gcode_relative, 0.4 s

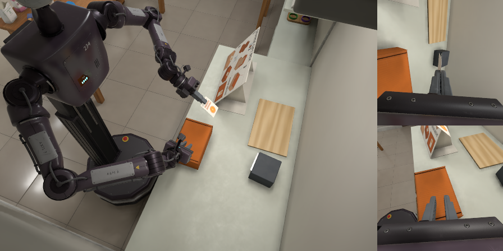R 536 -7 984, 9 74 -67, 99 -12 0, 16. L 534 184 1069, 82 -4 -57, 57 -1 82, 0. Base. Camera 755 -470 1996, -21 47 -86, 92 40 -1

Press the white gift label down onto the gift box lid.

T1 G91 G1 X0.8 Y0.5 Z-19.2
T2 G91 G1 X-15.2 Y-67.5 Z-60.5 A-0.4 B1.1 C1.6 S0.0
